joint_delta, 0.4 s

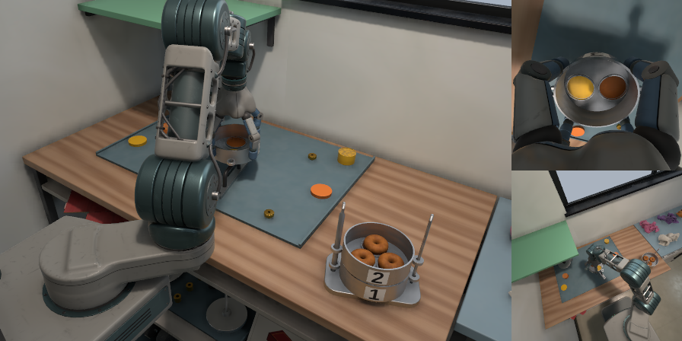R joints 41 -64 25 94 -1 58 40, 575 67 107, 5 4 -100, 96 -26 4, 125, tips 0 -72 158, 72 0 158, 0 72 158, -72 0 158. Torso joints 584. Base. Camera -223 -524 667, 70 46 -55, 56 -83 2

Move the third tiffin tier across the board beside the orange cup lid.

R482636595380497554595485t500521500i468500499m500467499r532500499 B500500500
